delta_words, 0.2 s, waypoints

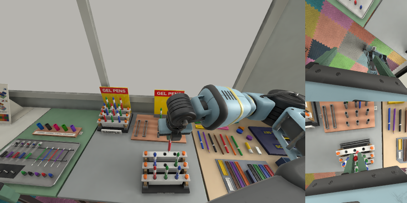R 77 410 310, -1 96 29, 100 -1 5, 11. L -447 411 88, -1 100 0, 96 1 27, 110. Base. Head -16 36. Camera 647, 0 59 81, 100 0 0

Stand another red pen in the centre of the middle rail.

R left 13 down 15 near 31 cw 2 close 3 L right 0 E500500
